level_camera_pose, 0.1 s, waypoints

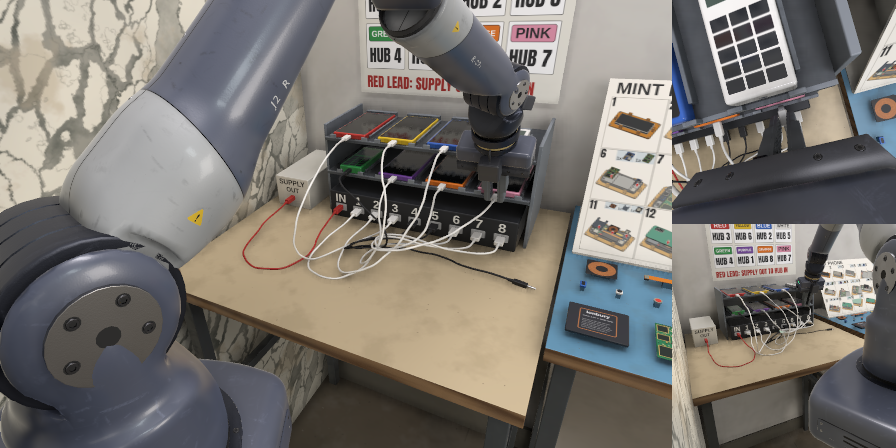R 255 352 705, 20 91 36, 87 0 -49, 11. Base. Camera 471, -3 49 87, 100 7 0
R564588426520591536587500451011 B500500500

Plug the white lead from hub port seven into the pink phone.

R565588428521591536587500451000 B500499500
